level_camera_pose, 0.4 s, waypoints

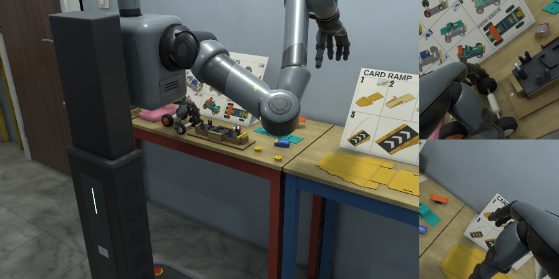R 342 310 1249, 0 100 0, 61 0 79, 96, tips 17 -13 122, 29 106 123, 6 107 125, -18 107 121. L -118 637 1600, 0 100 1, -56 1 -83, 96, tips 15 16 121, 30 -110 119, 6 -110 120, -19 -119 116. Base. Camera 673, -2 41 91, 100 4 0
R585578562500600500561500579096t500500500i500500500m500500500r500500500 L471659650500600501444501417096t500500500i500500500m500500500r500500500 B500500500

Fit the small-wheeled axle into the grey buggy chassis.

L471659650500600501444501417087t500494501i499509504m500512502r500499499
